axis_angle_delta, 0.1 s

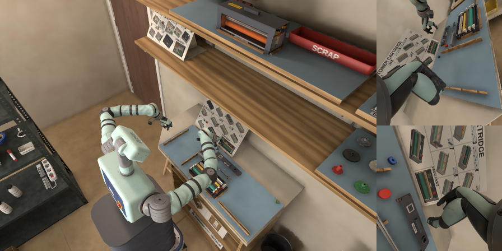R 646 -50 139, 5 -44 -90, 98 19 -4, 21, tips 13 16 104, 13 63 105, 5 37 62. L 466 301 150, 1 0 -100, -71 71 -1, 0, tips 18 -37 68, 15 -39 104, 5 -36 63. Base. Camera -89 -680 1418, 40 54 -74, 78 -63 -3

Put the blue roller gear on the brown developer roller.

right position: 1.1 1.7 -0.3; rotation: -0.80 -0.45 0.40 7.6; gripper: 2.1; thumb: 0.0 0.1 0.0; index: 0.0 -0.1 0.0; middle: 0.0 0.0 -0.1
left position: 0.0 0.0 0.0; thumb: 0.1 0.0 0.1; index: 0.0 -0.1 0.1; middle: 0.0 0.0 0.0
base: 0.0 0.0 0.0
